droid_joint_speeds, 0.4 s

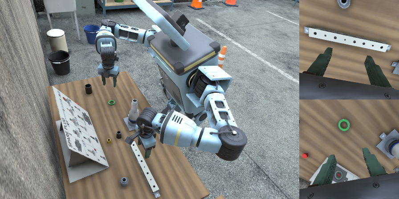R joints 121 38 -92 116 -83 90 24, 424 -141 201, -1 0 -100, -81 59 0, 54. L joints 123 70 -101 121 92 -87 51, 412 336 171, 1 0 -100, 0 -100 0, 67. Torso joints 438. Base. Camera 669 788 954, -37 -64 -67, -90 43 8

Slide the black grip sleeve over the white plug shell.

[-0.12, 0.42, -0.12, -0.22, -0.17, -0.10, -1.91, 0.47, 0.02, 0.00, 0.01, 0.00, 0.01, -0.01, 0.00, 0.39, -0.004, 0.000, 0.000, 0.000]
